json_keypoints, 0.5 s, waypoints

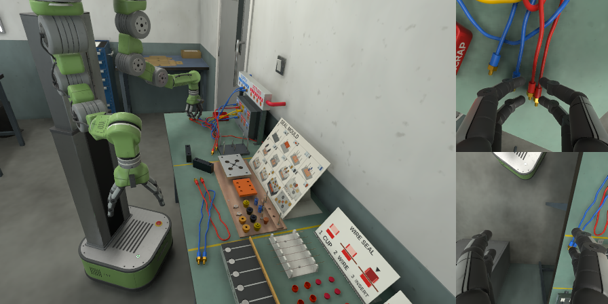R 406 -419 187, 0 0 -100, 82 57 0, 126, tips 18 -74 147, 18 74 147, -18 74 147, -18 -74 147. L 226 576 36, 4 -3 -100, -51 -86 0, 22, tips 19 19 147, 18 -19 147, -18 -19 147, -18 19 147. Base. Camera 787 -938 756, -17 83 -52, 97 24 6
{"right": {"points": [405.7, -419.3, 307.2, 345.7, -461.1, 187.2, 465.7, -377.8, 187.1], "thumb": [18.4, -73.8, 146.7], "index": [18.4, 73.7, 146.7], "middle": [-18.4, 73.7, 146.7], "ring": [-18.4, -73.6, 146.7]}, "left": {"points": [221.3, 578.7, 156.0, 214.9, 557.6, 36.2, 236.1, 593.6, 36.1], "thumb": [18.5, 18.9, 146.6], "index": [18.4, -19.0, 146.6], "middle": [-18.4, -19.1, 146.8], "ring": [-18.4, 19.3, 146.7]}, "base": [0.0, 0.0, 0.000]}

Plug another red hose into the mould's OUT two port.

{"right": {"points": [406.2, -419.5, 306.8, 346.1, -461.4, 186.9, 466.1, -378.0, 186.7]}, "left": {"points": [233.1, 576.8, 147.7, 232.4, 561.4, 28.0, 248.2, 579.7, 28.0], "thumb": [18.5, 9.2, 145.1], "index": [18.4, -7.2, 144.7], "middle": [-18.4, -7.4, 144.8], "ring": [-18.4, 7.6, 144.8]}, "base": [0.1, -0.5, 0.000]}
